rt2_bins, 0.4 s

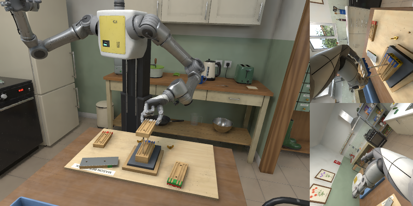R 556 -81 1474, 5 100 -3, 98 -6 -18, 104, tips 9 -10 133, 25 112 135, 7 113 135, -11 113 131. L 330 448 966, 71 28 -65, -36 93 0, 34, tips 13 -15 134, 17 -83 135, 7 -48 67, -12 -46 60. Camera 1005 912 1370, -78 -51 -35, -56 83 4

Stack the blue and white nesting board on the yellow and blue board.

0 128 128 128 128 128 128 0 128 128 128 128 128 128 128 128 128 128 128 128 129 125 124 129 127 134 207 128 128 129 128 128 128 128 128 128 128 128 128
